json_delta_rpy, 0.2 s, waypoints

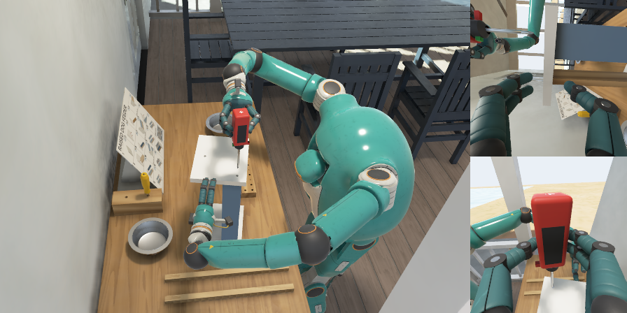R 413 79 555, 2 99 -17, 100 -2 2, 35, tips 0 -23 143, 12 29 147, -12 30 147. L 508 135 369, -22 -98 0, 0 0 -100, 49, tips 0 33 145, 12 -33 147, -12 -32 147. Base. Camera 566 958 1283, -11 -72 -68, -99 12 4

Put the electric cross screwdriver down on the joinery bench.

{"right": {"position": {"x": 2.2, "y": 8.4, "z": -3.6}, "rotation": {"roll": 0.2, "pitch": -0.2, "yaw": -0.9}, "grip": 0.16, "thumb": {"thumb_x": 0.0, "thumb_y": 35.0, "thumb_z": -19.0}, "index": {"index_x": 0.0, "index_y": -33.0, "index_z": -12.9}, "middle": {"middle_x": 0.0, "middle_y": -32.7, "middle_z": -12.4}}, "left": {"position": {"x": 0.2, "y": -0.4, "z": -1.1}, "rotation": {"roll": -0.4, "pitch": -0.4, "yaw": 0.2}, "thumb": {"thumb_x": 0.0, "thumb_y": -0.2, "thumb_z": -0.2}, "index": {"index_x": 0.0, "index_y": 0.2, "index_z": 0.1}, "middle": {"middle_x": 0.0, "middle_y": -0.3, "middle_z": 0.1}}, "base": {"forward": 0.9, "left": -0.1, "turn_left": 0.0}}
